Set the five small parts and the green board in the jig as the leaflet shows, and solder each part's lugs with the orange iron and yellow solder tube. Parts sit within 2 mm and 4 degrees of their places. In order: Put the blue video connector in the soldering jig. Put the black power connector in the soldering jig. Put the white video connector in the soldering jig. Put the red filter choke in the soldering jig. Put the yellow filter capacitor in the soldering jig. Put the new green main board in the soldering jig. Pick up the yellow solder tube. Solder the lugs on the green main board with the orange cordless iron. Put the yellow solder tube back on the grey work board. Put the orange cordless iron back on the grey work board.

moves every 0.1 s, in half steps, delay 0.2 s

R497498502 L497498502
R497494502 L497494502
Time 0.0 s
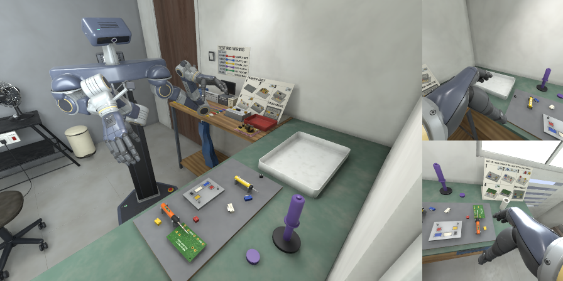C532 R434588385535593514524506403096t515488623i521606624m504606625r487607622l472604602e409589461 L503573479526572435406533499096t515512623i521394624m504394625r487393622l472396602e483613545

R498484501e500484500 L496482500e499486498
R497468499e500468500 L497468499e497472499
R496456500e500458500 L496456500e500458500
R497448502e501452497 L497446502e510446501
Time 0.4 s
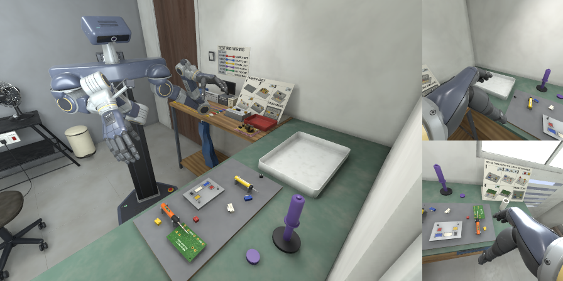C532 R434585385535593514524506403096t515488623i521606624m504606625r487607622l472604602e409588461 L503571479526572435406533499096t515512623i521394624m504394625r487393622l472396602e484611545

R497448502e501452497 L497446502e509448499
R498456501e499458498 L497456502e502458499
R497460499e500462500 L497460499e497464499
R496458500e500460500 L497458499e497462499
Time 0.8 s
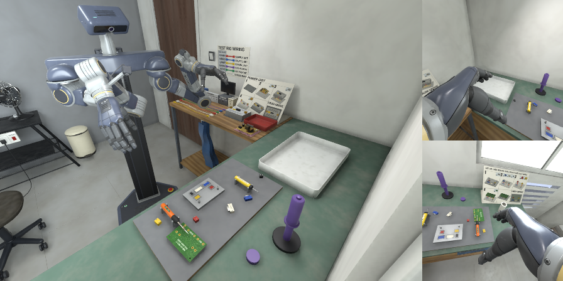C532 R434575385535593514524506403096t515488623i521606624m504606625r487607622l472604602e409577461 L503560479526572436406533500096t515512623i521394624m504394625r487393622l472396602e485600545

R496456500e500458500 L497456502e499460498
R497458502e500460500 L497456502e500460500
R497460502e500460500 L496458500e499462498
R497468502e498466504 L496466500e489474497
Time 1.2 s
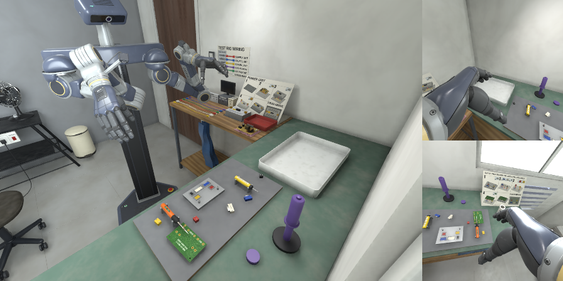C532 R434565385535593514524506403096t515488623i521606624m504606625r487607622l472604602e409568460 L503551479526572436406533499096t515512623i521394624m504394625r487393622l472396602e485591545

R498480501e498478504 L497480502e487490499
L497494502
hold
hold
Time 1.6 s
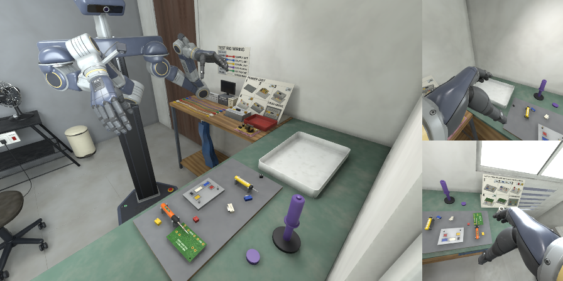C532 R434560385535593514524506403096t515488623i521606624m504606625r487607622l472604602e409561461 L503545479526572436406533500096t515512623i521394624m504394625r487393622l472396602e483585545

R496498500
hold
B503501502
B511503509
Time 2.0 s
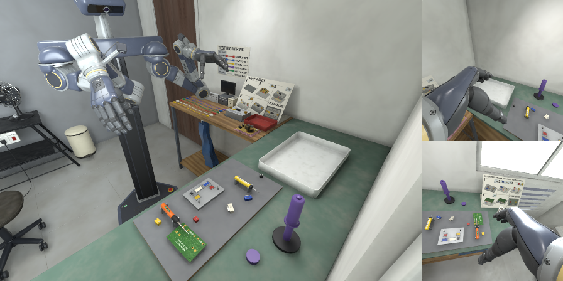C532 R434560385534593514524506403096t515488623i521606624m504606625r487607622l472604602e409561461 L503545479526572436406533500096t515512623i521394624m504394625r487393622l472396602e483585545

B522507519
B532511528
B541514534
B548516540
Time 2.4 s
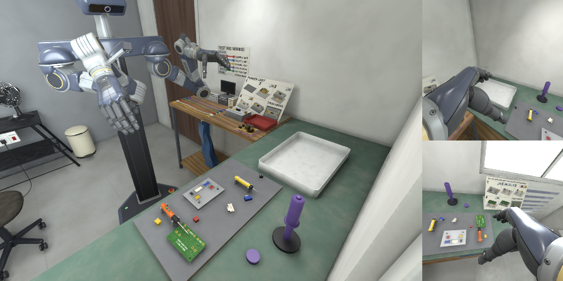C532 R442559383534593515528505404096t515488623i521606624m504606625r487607622l472604602e414561458 L508545480529572436406534496096t515512623i521394624m504394625r487393622l472396602e485585545

B551518543
B551518544
B549517542
B544515537
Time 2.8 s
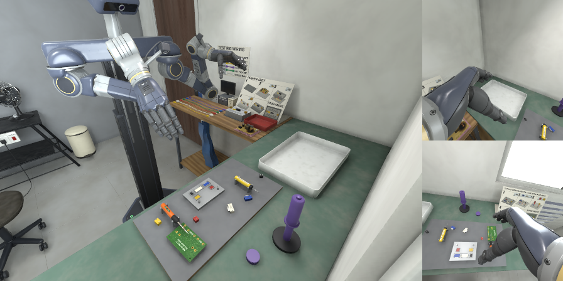C532 R475560376532593520540506408096t515488623i521606624m504606625r487607622l472604602e435561449 L528546480536572441407533484096t515512623i521394624m504394625r487393622l472396602e496586543

B537513531
B527509523
B516505514
hold
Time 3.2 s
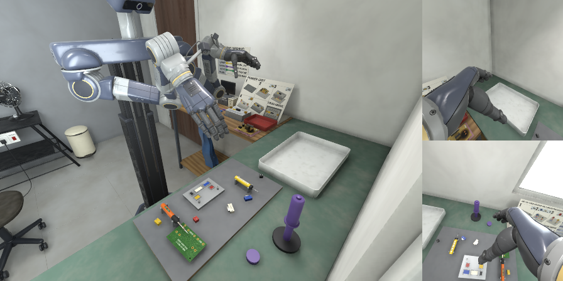C532 R503560374529593523549506413096t515488623i521606624m504606625r487607622l472604602e456561442 L544546483542572445409533474096t515512623i521394624m504394625r487393622l472396602e506585543

hold
hold
hold
hold
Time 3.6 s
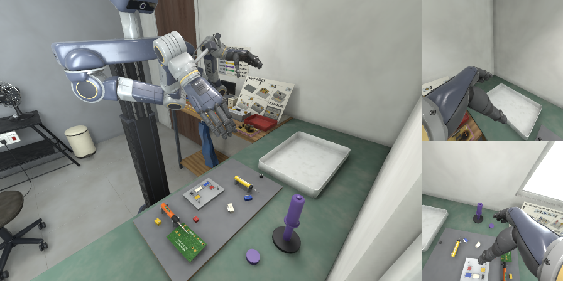C532 R505560375529593523551505414096t515488623i521606624m504606625r487607622l472604602e460561441 L545545485543572445410533473096t515512623i521394624m504394625r487393622l472396602e508585543

hold
hold
hold
hold
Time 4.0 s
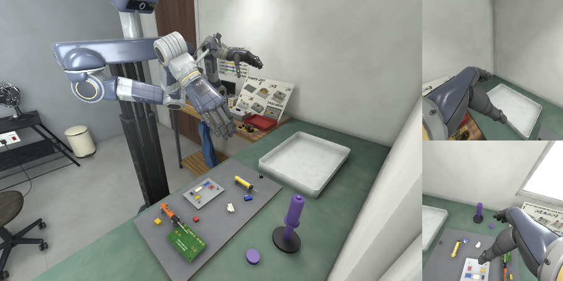C532 R506560375529593523550506414096t515488623i521606624m504606625r487607622l472604602e460561441 L546546484543572445410533473096t515512623i521394624m504394625r487393622l472396602e508585543

R496498498 L496498500
R498500489497504499500
R499502479493510500500e498524485
R497504469487514499500e493542474
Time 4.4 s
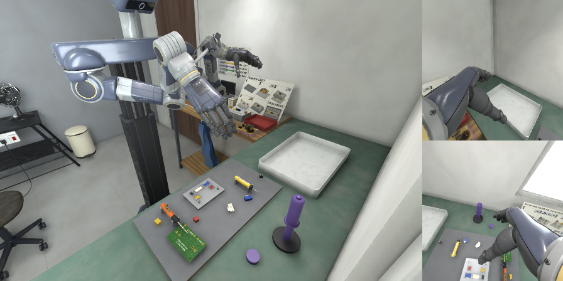C532 R506560374529593523550505414096t515488623i521606624m504606625r487607622l472604602e460561441 L545545484543572445410533473096t515512623i521394624m504394625r487393622l472396602e508585543

R494506461483518496500e489552467
R494508457481520496500e484560460
R497514454478520495500e476570451
R501522457478520495500e467576448
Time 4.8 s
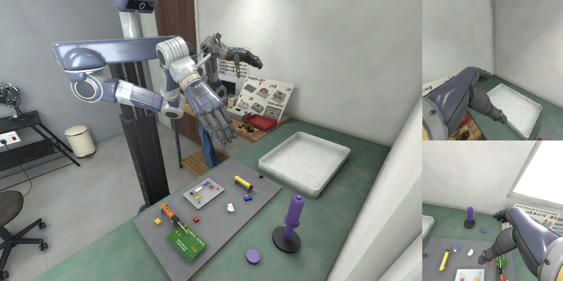C532 R506561366532594509540496408096t515488623i521606624m504606625r487607622l472604602e459569436 L546545484543572445410533473096t515512623i521394624m504394625r487393622l472396602e508585542

R504534462478516495500e455578448
R505546471478512495500e445580450
R505560482481510496500e434580452
R506574494485506495500e427576456
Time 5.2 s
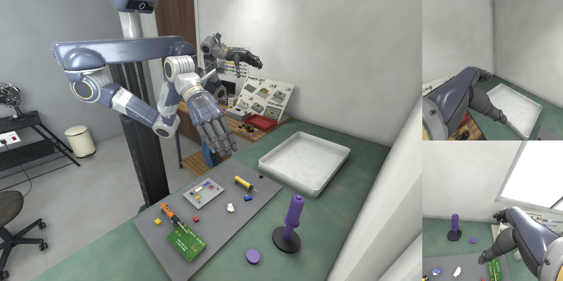C532 R507567356535593489527479406096t515488623i521606624m504606625r487607622l472604602e452585425 L546545484543572445410533473096t515512623i521394624m504394625r487393622l472396602e508585543

R505588504492500495500e423568464
R502598515498498497500e419560473
R499604524502496496500e420552482
R493604530506496498500e424544489
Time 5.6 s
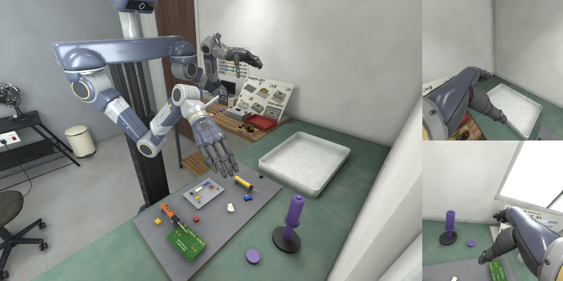C532 R509585355537590479523469408096t515488623i521606624m504606625r487607622l472604602e436602415 L546545484543572445410533473096t515512623i521394624m504394625r487393622l472396602e508586543

R489598535509496499500e431534496
R486588537511496498500e441526500
R485574536512496500500e452520502
R488554529512498500500e466514502
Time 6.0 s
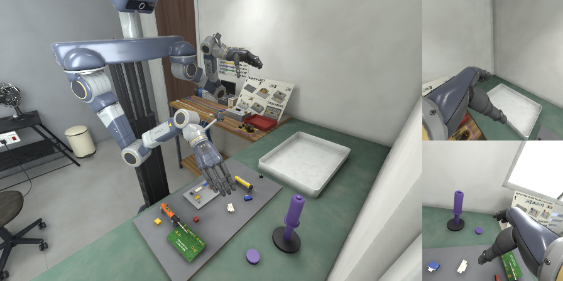C532 R508607362539591484525473407096t515488623i521606624m504606625r487607622l472604602e419611413 L546545484543572445410533473096t515512623i521394624m504394625r487393622l472396602e508586543

R491534520e478508502
R495516510502498499500
hold
hold
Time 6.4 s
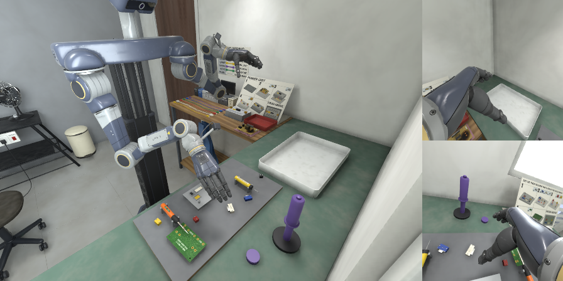C532 R506618368539591490526479406096t515488623i521606624m504606625r487607622l472604602e411615413 L546545484543572445410533473096t515512623i521394624m504394625r487393622l472396602e508586543

hold
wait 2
R494496499
hold
hold
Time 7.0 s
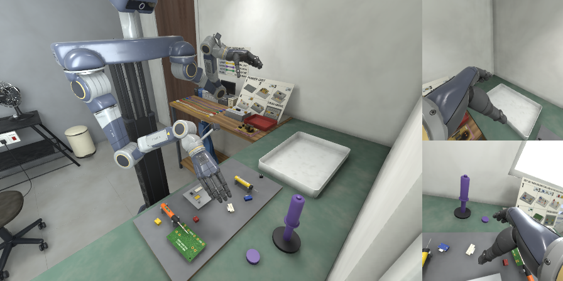C532 R506618368539591491527479406096t515488623i521606624m504606625r487607622l472604602e410615413 L546545484543572445410533473096t515512623i521394624m504394625r487393622l472396602e508586543

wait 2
L498496497499502498500
L501494490498506497500e505510485
L504492483497508495500e510516475
L507490477496512493500e514522465
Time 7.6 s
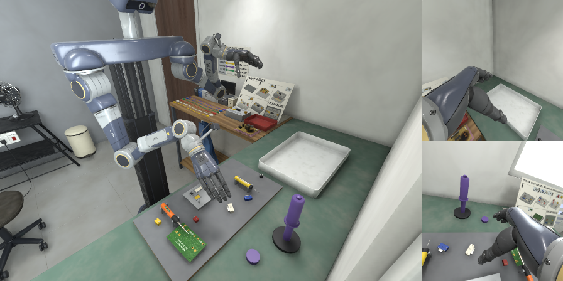C532 R506618368539591491527479406096t515488623i521606624m504606625r487607622l472604602e410615413 L546545484543572445410534474096t515512623i521394624m504394625r487393622l472396602e508586542

L511488472495514492500e513528456
L513490468495516489500e512532448
L514490463494518487500e508538438
L517494459494518487500e504540431
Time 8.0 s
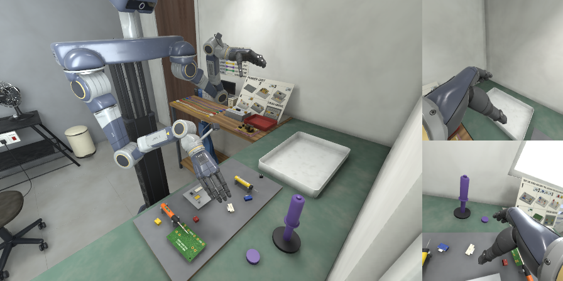C532 R506618368539591490527479406096t515488623i521606624m504606625r487607622l472604602e410615413 L548543478541567438409538481096t515512623i521394624m504394625r487393622l472396602e510590535

L517500456495518489500e497542424
L520508452495518489500e489544419
L520516449498516489500e477546418
L521526447501514490500e466544420
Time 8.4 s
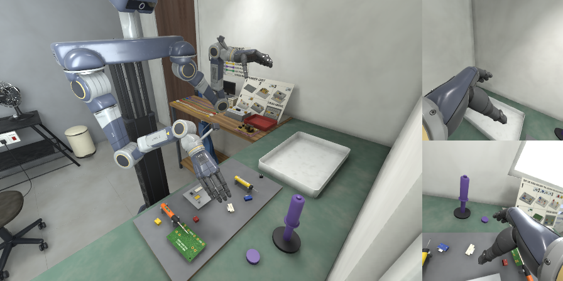C532 R506618368539591490527479406096t515488623i521606624m504606625r487607622l472604602e410615413 L553542468537562430411545493096t515512623i521394624m504394625r487393622l472396602e512598521

L520538445504514491500e456542423
L516552443507514493500e446542430
L512564440510512494500e437538438
L507576439516510495500e428534449
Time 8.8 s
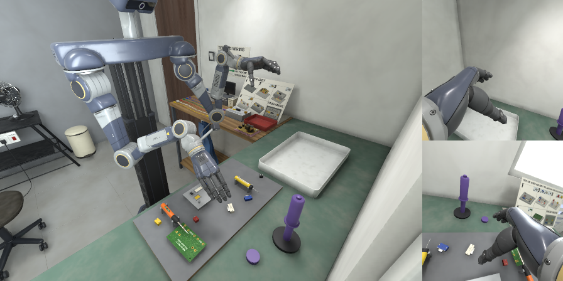C532 R506618368539591490527479406096t515488623i521606624m504606625r487607622l472604602e410615414 L558550456533561427414551504096t515512623i521394624m504394625r487393622l472396602e505608503

L500586441522510493500e426528461
L491592444526512493500e423522475
L484598449529514494500e425518486
L478600455531514492500e428514498
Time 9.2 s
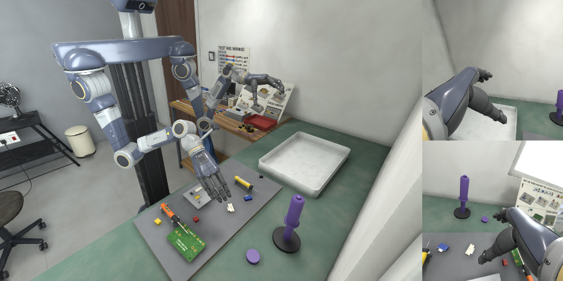C532 R506618368539591490527479406096t515488623i521606624m504606625r487607622l472604602e410615413 L559568443529569434417553519096t515512623i521394624m504394625r487393622l472396602e490615492

L472598463534514490500e434512508
L469592470534514490500e441508516
L469586477533514489500e449504520
L469578484531516490500e456502523
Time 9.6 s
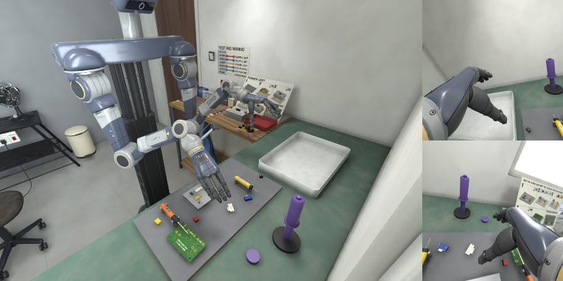C532 R506618368539591491527479406096t515488623i521606624m504606625r487607622l472604602e410615414 L555591434527582450424550541096t515512623i521394624m504394625r487393622l472396602e474618491

L470568490527516490500
L473558495524512490500
L477546498521510492500
L483534499517510494500
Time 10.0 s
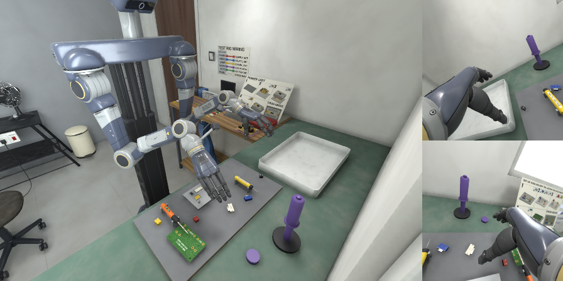C532 R506618368539591491527479406096t515488623i521606624m504606625r487607622l472604602e410615414 L549608431529589466433545560096t515512623i521394624m504394625r487393622l472396602e464619496

L488522500511508495500
L494510502
L496502500
hold
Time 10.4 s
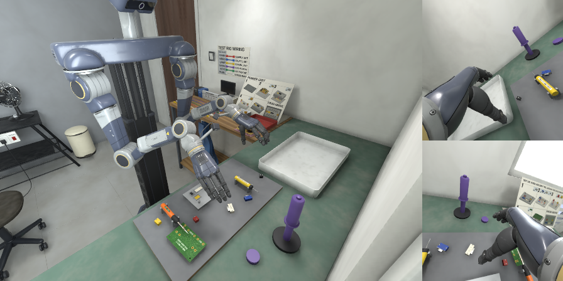C532 R506618368539591491527479406096t515488623i521606624m504606625r487607622l472604602e410615414 L546615432532591474439541568096t515512623i521394624m504394625r487393622l472396602e460618500

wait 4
L497498502
hold
hold
L498498501
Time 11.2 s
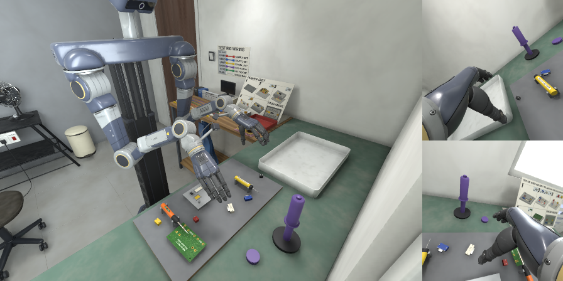C532 R506618368539591491527479406096t515488623i521606624m504606625r487607622l472604602e410615414 L545615432531591474439541568096t515512623i521394624m504394625r487393622l472396602e460618500

Rm500497500
Ri498500500m500480498r500487501l500497502
Ri496500500m500453483r500460494l502476507
Ri495500500m502444459r502439468l506444494
Rm502459454r503448451l507438465
Ri498500500m502483466r502474452l505460454
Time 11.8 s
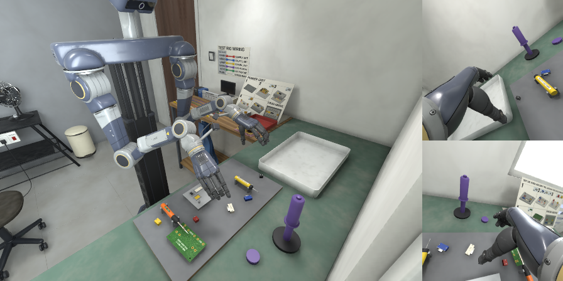C532 R506618368539591491527479406086t515488623i518605624m504572617r487579620l473590608e410615414 L545615432531591474439541568096t515512623i521394624m504394625r487393622l472396602e459618500

Rr501494473l502489463
Rr500500490l500500487
Rt500501500i499498500r500500497l500501494
R503504505503500501500t500510501i499490501
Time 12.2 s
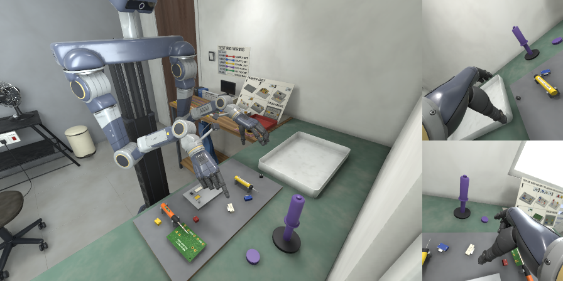C532 R506618368539591491527479406072t515488623i516605624m506544575r490540568l479538563e410615414 L545615432531591474439541568096t515512623i521394624m504394625r487393622l472396602e459618500

R514510510504502500500t500512501i500489501
R529520520506502498500t500515501i500485501
R544532529508502497500t500513500i500486500
R560542538512502497500t500513500i500487500
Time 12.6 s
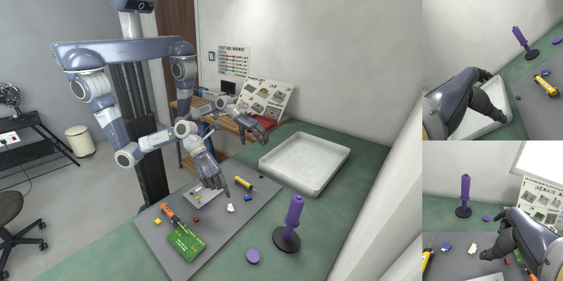C532 R508620370539592492526481405056t515498624i515595625m506543575r490540566l478539559e411615413 L545615432531591474439541568096t515512623i521394624m504394625r487393622l472396602e459618500

R572550542515502498500t500513500i500488500
R572556542515502498500t500513500i500488500
R565556539512502497500t500510500i500488500
R549552533511502498500t500509500i500495500
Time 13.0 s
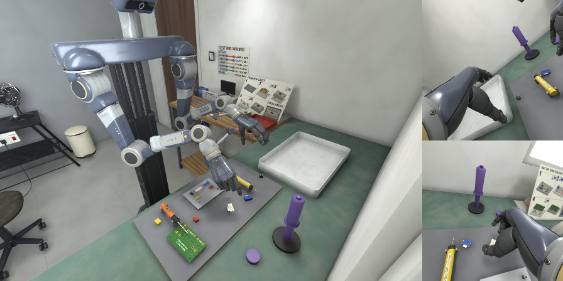C532 R522630378541591501524490403032t515513624i515578625m506543575r490540566l478539559e419612413 L545615432531591474439541568096t515512623i521394624m504394625r487393622l472396602e459618500

R535544525508500497500t500503500i500495500
R520532513t501505499i501492499m500500499r500500499
R508520505502500499500t500499500i500499500r500501500
R501508502t500506499i500494499
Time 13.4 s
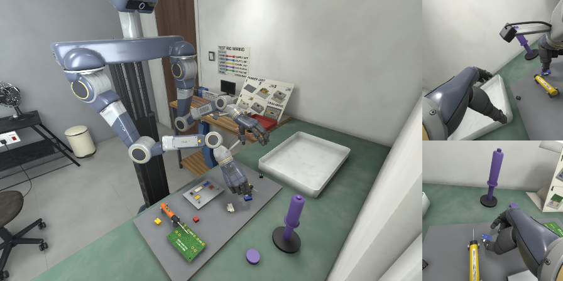C532 R533641385542591507523496403019t515523624i515570625m506543575r490540566l478539559e426608414 L546615432531591474439541568096t515512623i521394624m504394625r487393622l472396602e459618500

R498502501t501519496i502483495m500500498r500501498l501501498
Rt500499500i500501500m500500501r500500501l501500500
Rt499496501r500499501
Rt499490502i498512503
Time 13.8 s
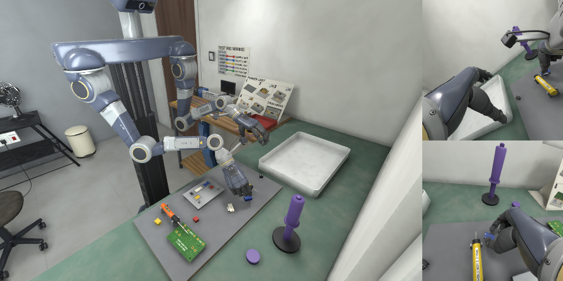C532 R534643385542591507523497403001t516534622i517557623m506543573r490541565l479539558e427608414 L545615432531591474439541568096t515512623i521394624m504394625r487393622l472396602e459618500

R497502499
R497508499
R497514499
R497520499
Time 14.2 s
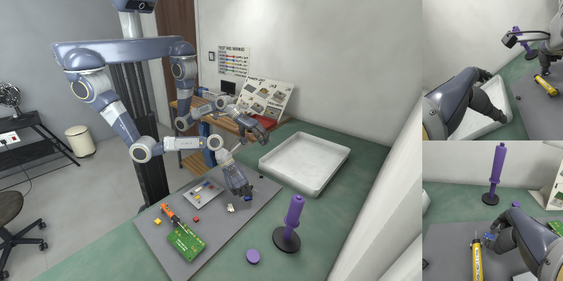C532 R534644385542591507523497403015t515525624i515568625m506543575r490540566l479539559e427608414 L545615432531591474439541568096t515512623i521394624m504394625r487393622l472396602e459618500

R497524499500502500500
R498522501
R497516502500500500500
R498510501
